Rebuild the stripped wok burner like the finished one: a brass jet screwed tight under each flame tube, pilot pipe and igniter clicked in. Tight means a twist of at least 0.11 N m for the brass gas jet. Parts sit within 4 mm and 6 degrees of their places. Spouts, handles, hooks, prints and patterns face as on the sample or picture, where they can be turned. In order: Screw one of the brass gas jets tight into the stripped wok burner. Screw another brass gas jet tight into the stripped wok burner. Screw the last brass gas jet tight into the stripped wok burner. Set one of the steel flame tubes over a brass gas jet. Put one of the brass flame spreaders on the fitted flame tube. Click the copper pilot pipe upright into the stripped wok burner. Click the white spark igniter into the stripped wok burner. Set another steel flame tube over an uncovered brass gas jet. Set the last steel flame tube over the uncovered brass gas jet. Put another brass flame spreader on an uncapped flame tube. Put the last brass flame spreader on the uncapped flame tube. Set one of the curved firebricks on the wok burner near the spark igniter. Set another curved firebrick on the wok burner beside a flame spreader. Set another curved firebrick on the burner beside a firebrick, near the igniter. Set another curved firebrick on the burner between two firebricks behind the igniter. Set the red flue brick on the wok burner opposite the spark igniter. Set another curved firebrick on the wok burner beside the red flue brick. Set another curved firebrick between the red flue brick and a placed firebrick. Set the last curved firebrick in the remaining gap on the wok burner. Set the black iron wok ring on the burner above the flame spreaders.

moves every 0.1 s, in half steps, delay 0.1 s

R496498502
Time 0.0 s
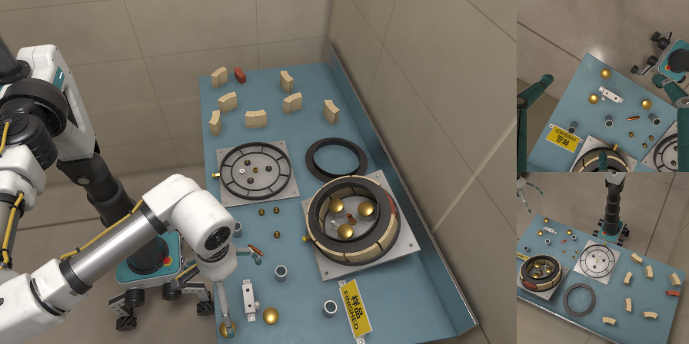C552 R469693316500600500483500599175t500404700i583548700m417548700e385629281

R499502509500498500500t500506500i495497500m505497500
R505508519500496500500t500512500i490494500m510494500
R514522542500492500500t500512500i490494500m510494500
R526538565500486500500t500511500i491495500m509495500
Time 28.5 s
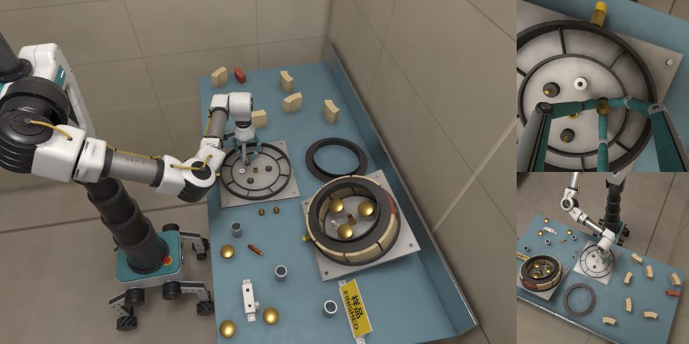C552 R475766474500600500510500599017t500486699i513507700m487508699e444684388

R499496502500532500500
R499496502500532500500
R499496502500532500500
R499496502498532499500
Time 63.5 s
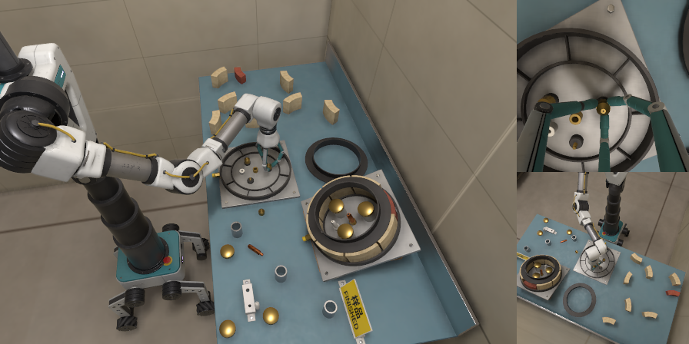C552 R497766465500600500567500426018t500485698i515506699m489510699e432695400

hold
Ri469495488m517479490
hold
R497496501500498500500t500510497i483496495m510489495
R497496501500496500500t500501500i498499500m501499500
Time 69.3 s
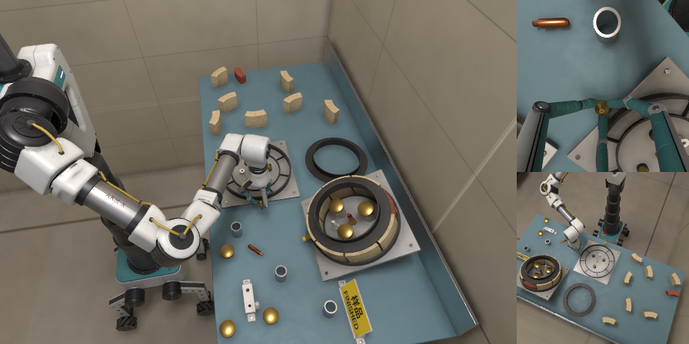C552 R488760419500600500460500592019t500483698i512507699m486508699e439682341

R489478533500410500500t500511497i486492495
R488484535500408500500i486491494
R486486538500408500500t500510497
R487488541500408500500m514492495e524474522
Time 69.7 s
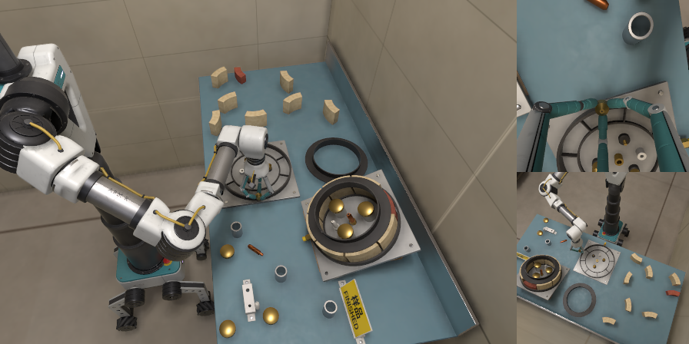C552 R486757426500600500415500552018t500483698i512507699m486508699e443677344

R486492543498408499500e524474526
R486494546500408500500
R483496551500408500500
R481498554500410500500
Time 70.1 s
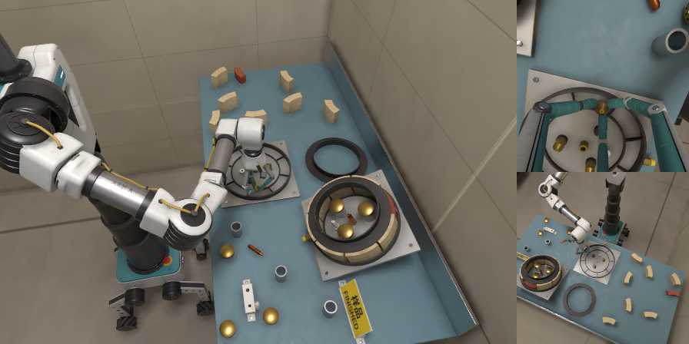C552 R484756432500600500400500507018t500483698i512507699m486508699e447673348

R479498557500410500500t500508498i488493496m512494496
R482500557500408500500t500506498i491494497m509495497
R484502553500408500500
R486504546500408500500
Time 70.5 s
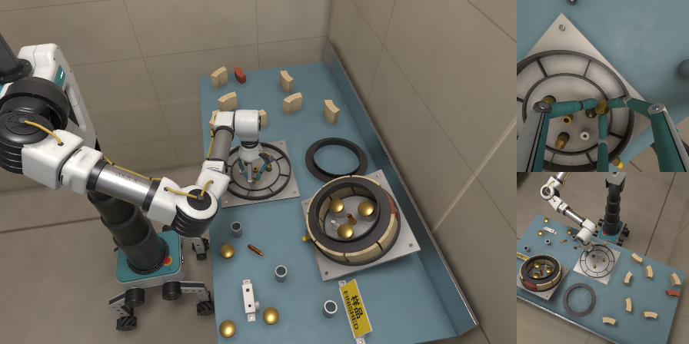C552 R481757443500600500415500448019t500483699i512507699m486508699e451670358

R485506540500408500500i490494496
R486506534500410500500
R491508527501416498500t500509497i488493495m512494496
R493510519501434498500t500507498i490493496m510495497
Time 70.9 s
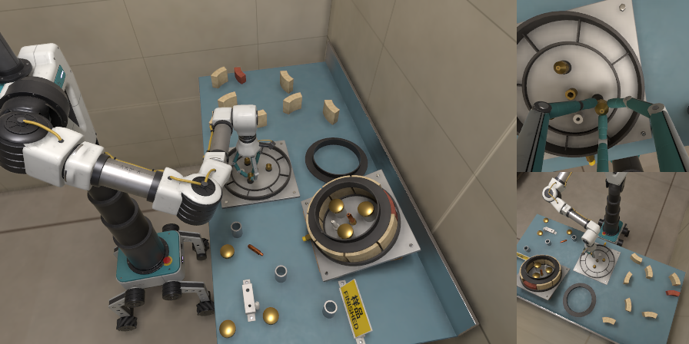C552 R479758449500600499454499411019t500483698i512507699m486508699e453668363

R493516515500456500500i491494496
R494516510500478500500
R496510507
hold
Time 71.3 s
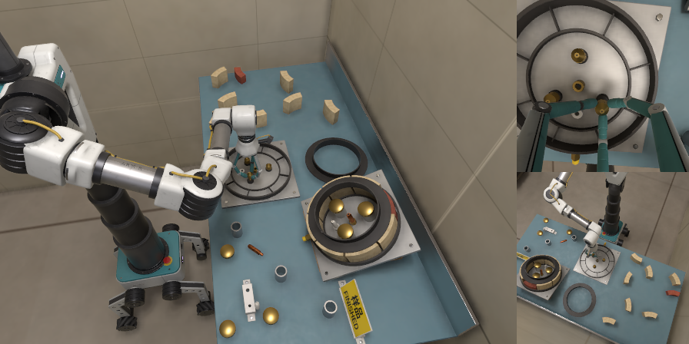C552 R479761451500600500472500404019t500483698i512507699m486508699e453668365

hold
R499498502500500500500
hold
hold
R497500501
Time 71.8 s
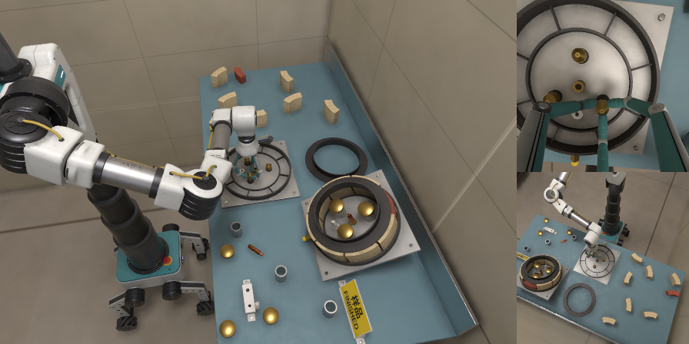C552 R479761451500600500472500404019t500483698i512507699m486508699e453668365

R497504498498500499500
R497508498
R497508501
R499512502
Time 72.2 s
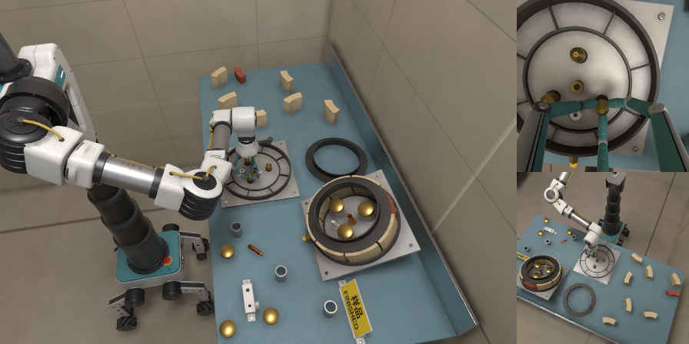C552 R479762450500600499472499404019t500483698i512507699m486508699e453669365

R499514502
R497512501
hold
hold
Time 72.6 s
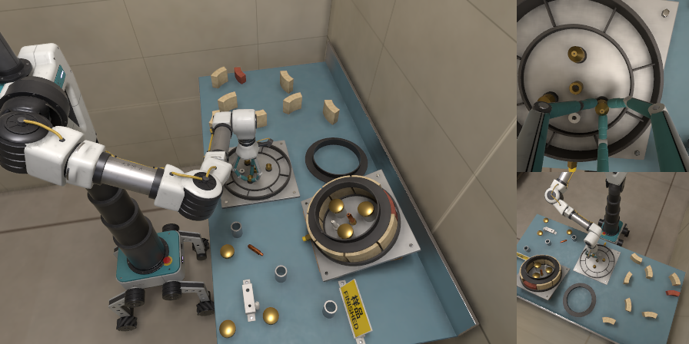C552 R479765450500600499472499404019t500483698i512507699m486508699e452670366

hold
hold
R498500503500516500500t500507498i489493496m511494496
R498500503502536501500t500508498i488493496m512493496
R496500502502570501500
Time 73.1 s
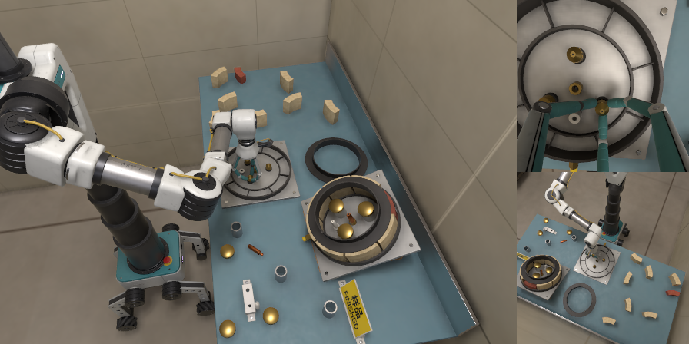C552 R479765450500600499468499405019t500483698i513507699m487508699e452670366

R496500502500602500500t500509497i486491494m514491494
R498500503500622500500t500511496i483490493m515490493
R498500503498632499500t500512496i481489493m517489493
R499498502499634497500
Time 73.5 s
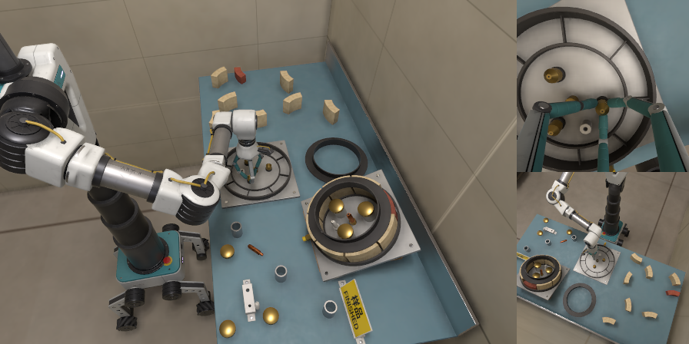C552 R478765450499600500420499440018t500484698i513507699m487508698e450674365

R499498502499634497500i481489492e481534500
R499500502501634498500
R499500502500634500500
R499500502500634500500
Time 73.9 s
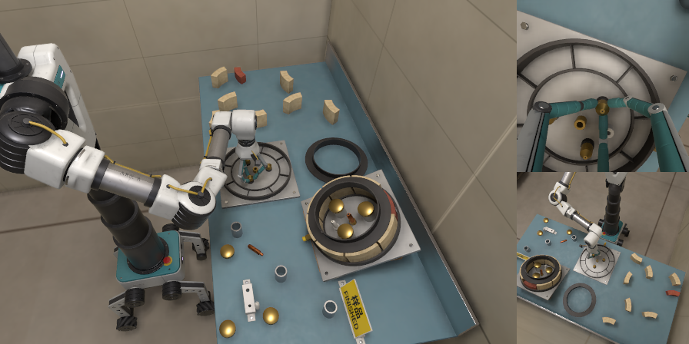C552 R478765451500600500401500515018t500484698i513507699m487508699e446681366

R499500502498634499500
R499500502498634499500
R499498502498634499500
R500500500500634500500
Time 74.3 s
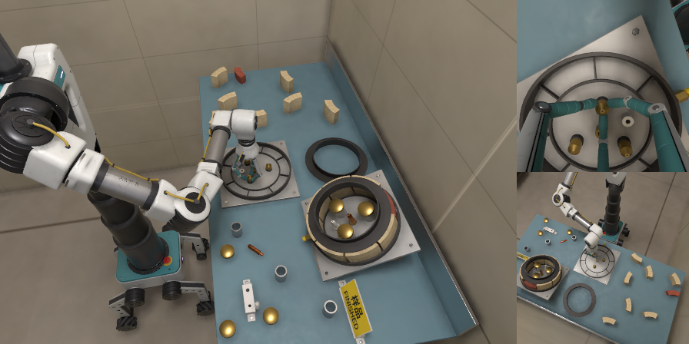C552 R478765451500600500442500582018t500484698i513507699m487508699e442688367

R500500500500634500500
R498500499498634499500i481490492
R498500499498634499500
R498500499498634499500
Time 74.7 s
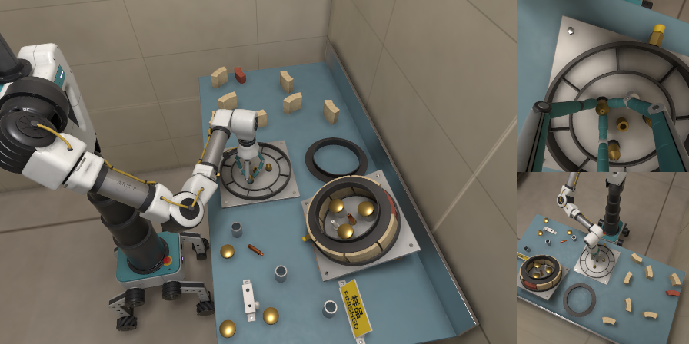C552 R478765451500600500519500598018t500484698i513507699m487508699e436695370

R498500499498634499500e461538525
R498500499498634499500
R498500499498634499500
R497500501498634499500
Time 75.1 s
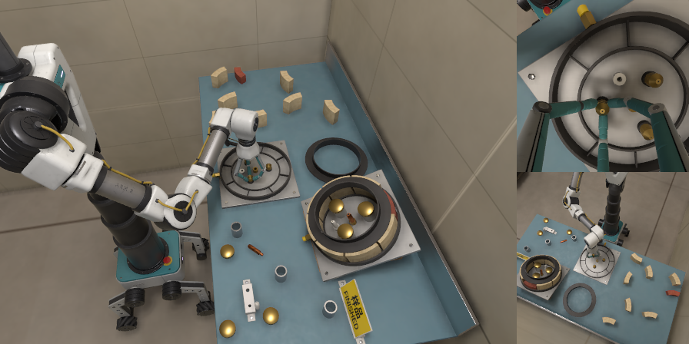C552 R479765451500600500584500555018t500484698i513507699m487508699e429703375

R496500500498634499500
R496500500498634499500
R496500500498634499500e452528548
R496500500498634499500
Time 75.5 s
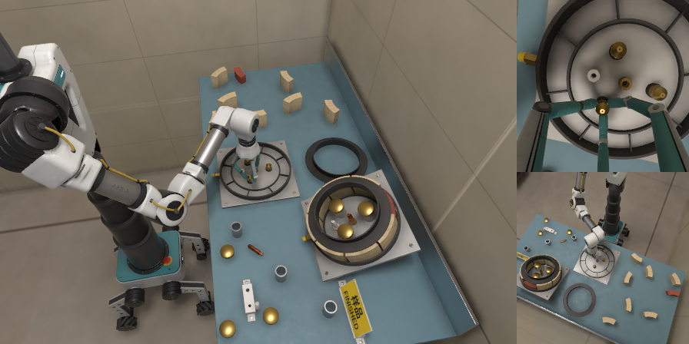C552 R479765451500600500598500478018t500484698i513507699m487508699e420709382

R496500500498634499500i481490492m516488493
R496500500498634499500
R496502500498626499500t500509497i485493494m512491495e456514557
R495502501498590499500t500503499i495498498m504497498
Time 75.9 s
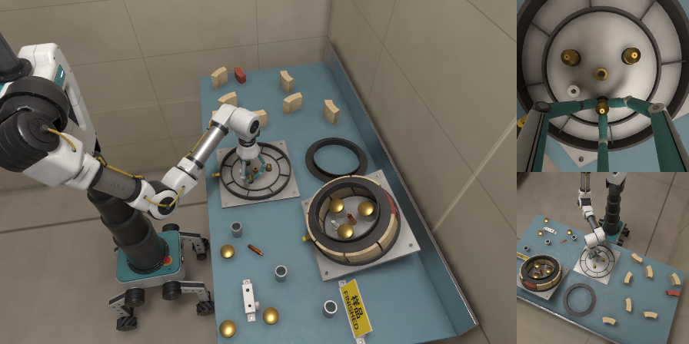C552 R479765450500600500552500414018t500484698i513507699m487507698e412713392

R496500502498548499500t500499500i501500500m500501500
Ri501501500m499501500
R496500502500494500500t500499500i501501500m498501500
R498500503500452500500t500498500i501502500m497501500
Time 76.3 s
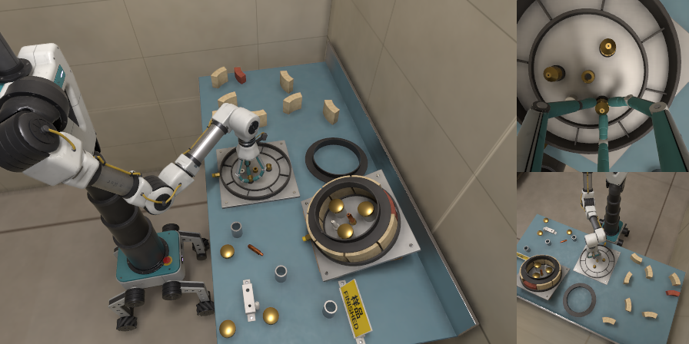C552 R478765450500600499524499403022t500481698i516508699m486509698e408714397

R498498503500408500500t500497500i502502500m497502500
R501496503500378500500t500498500e548484440
R499496502502366501500t500500501i503502500m497502500
R499496502502364501500t500500501m497501501
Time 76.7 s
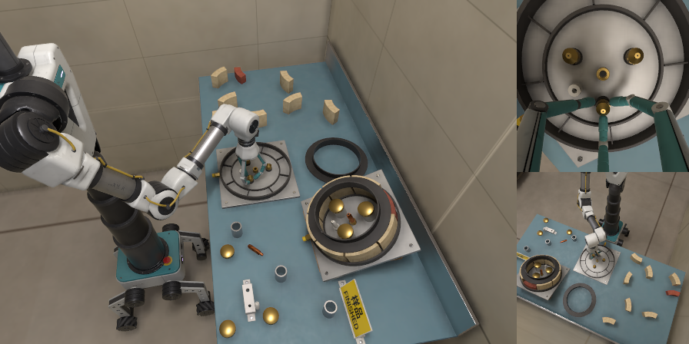C552 R478765451500600499569499428028t500479698i517510699m484510698e412713392

R499498502502362501500t500499501
R497496501502362501500e556466443
R497498501502362501500t500498500m499500500
R497496501501364503500t500499500
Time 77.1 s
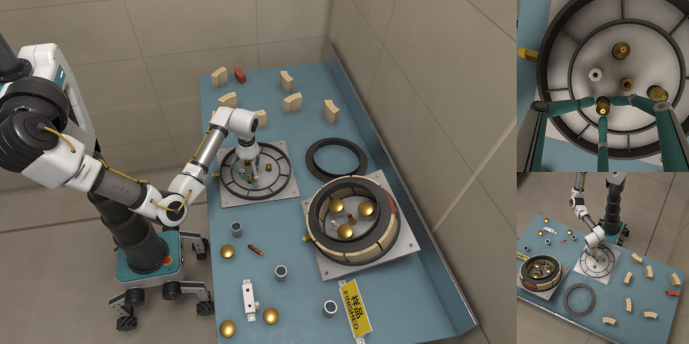C552 R479765450501600499599500513032t500478699i519511699m481511699e423707379

R498498503501364503500
R498496503500364500500
R499498502500364500500
R497496501502362501500
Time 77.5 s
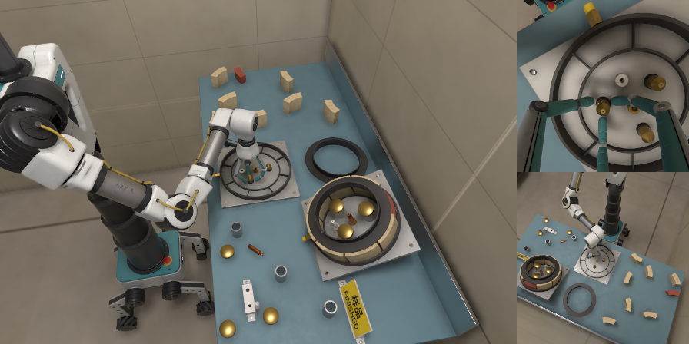C552 R478765451501600499559500581032t500477699i519511699m480511699e431700373

R497496501501362503500
R497498501499362502500
R499498502500364500500
R499498502500364500500
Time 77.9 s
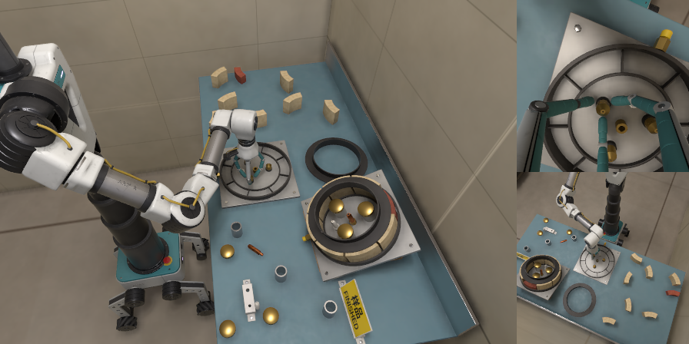C552 R478765451500600499480501598032t500477699i519511699m480511699e438693369

R499498502502364501500
R497498501501362503500
R497496501499362502500
R499496502500362500500
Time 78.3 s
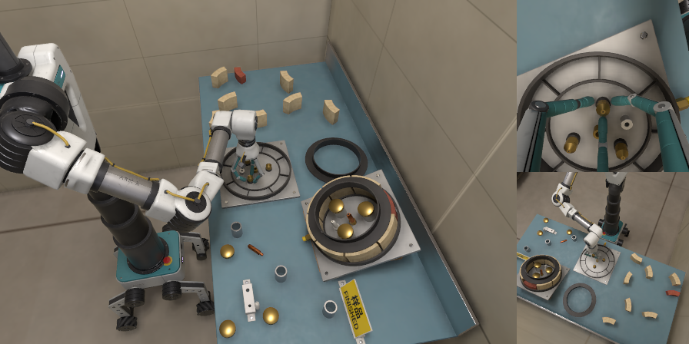C552 R479765450500600500421500561032t500477699i519511699m480511699e442687367

R498496503500362500500
R497498501500364500500
R497498501500364500500
R497498501500364500500
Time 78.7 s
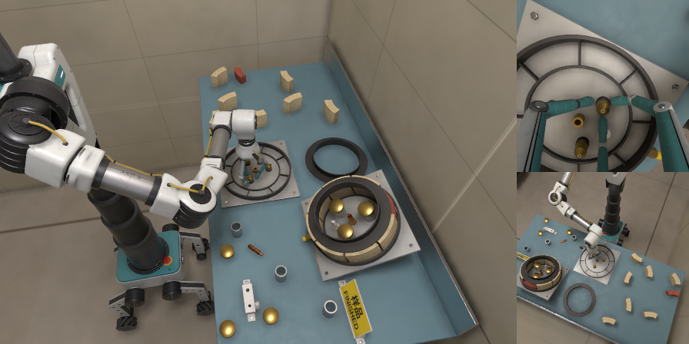C552 R478765451500600499404500473032t500477699i519511699m480511699e448678366

R499496502502362501500
R499496502501362503500
R499498502500370500500t500502500i498499500m502499500e521458501
R497498501500410500500t500505500i496498500m504498500
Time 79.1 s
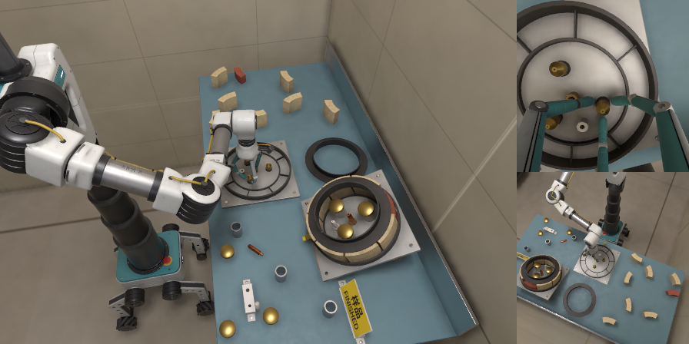C552 R479765450500600500453500412032t500478699i519511699m480511699e452671366

R496498502500454500500
Rt500505500i496498500m504498500
Rt500505500i497498500m504498500
Rt500505500i496498500m504498500
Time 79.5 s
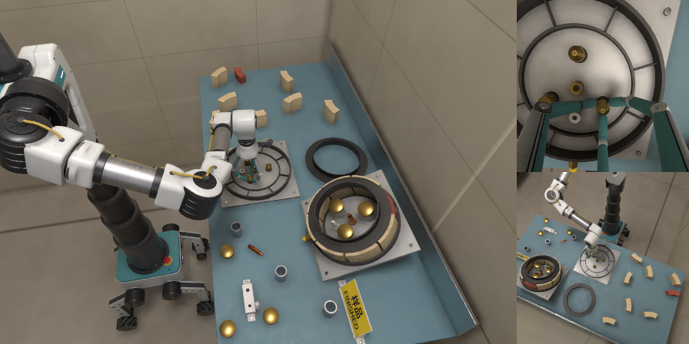C552 R478765451500600500472500404022t500483700i515509699m485509699e453669366

Rt500499500i501500500m504498500
Rt500505498i493496498m506496498
Rt500511496i486492495m513492495
Rt500514495i483490493m515491493
R499498502500502500500t500514495m515491493
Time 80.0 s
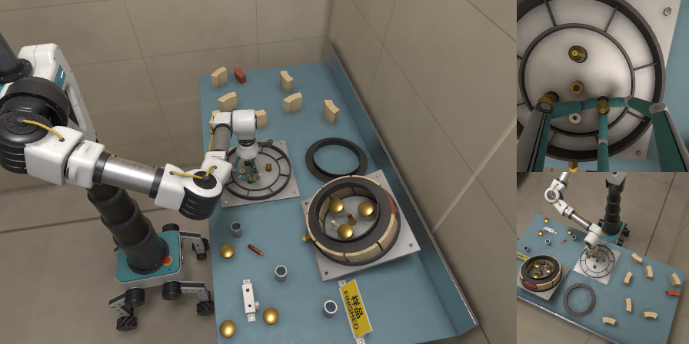C552 R478765451500600500472500404019t500484699i514508699m487508699e453669366

R499496502500516500500i484491493m515490493
R497496501500536500500m516490494
R497496501500570500500i483490493m516490493
R497496501498602499500m517490493
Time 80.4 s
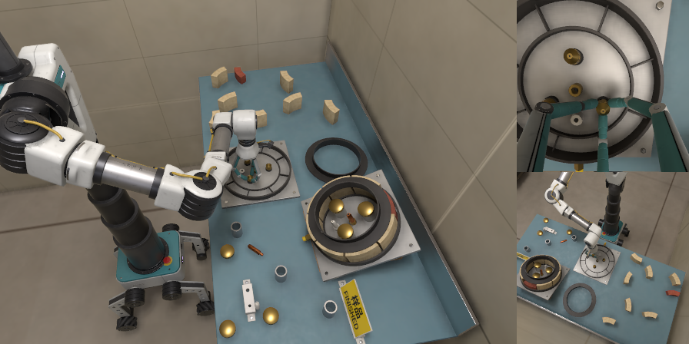C552 R478765451500600500460500408018t500485699i514508699m487508699e452670366

R497498501498622499500t500514495
R497498501498630499500t500515495
R497498501501634498500i482489493
R497498501501634498500
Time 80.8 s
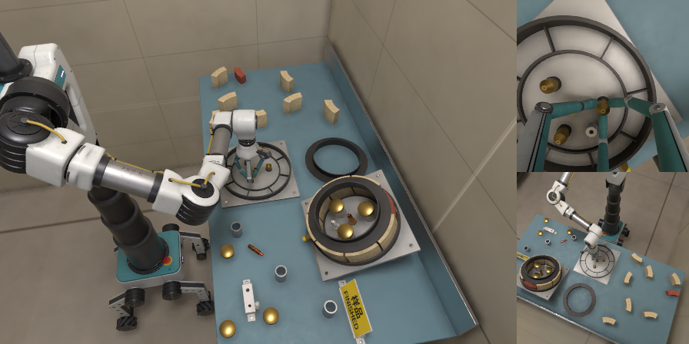C552 R478765451500600500410499457018t500485699i514508699m487508699e450675366

R497496501498634499500
R497498501498634499500
R497498501498634499500
R497498501500634500500
